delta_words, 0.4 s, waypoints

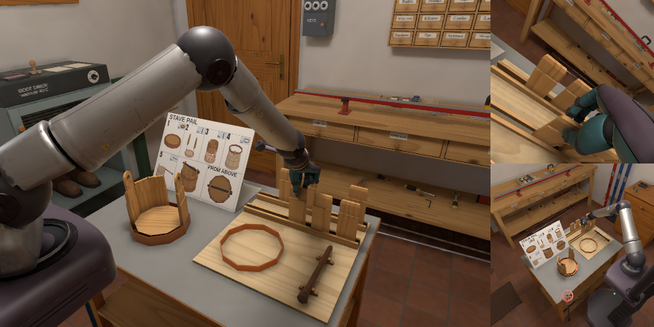R 147 526 831, 0 100 0, 53 0 85, 4, tips 15 37 124, 24 56 125, 6 56 125, -10 40 62, -21 40 56. Base. Camera 669, -2 46 89, 100 3 0

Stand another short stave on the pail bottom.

R left 46 up 65 away 15 ccw 20 close 4t502518493i498490496m500491496r500501496l500500497 B500500500
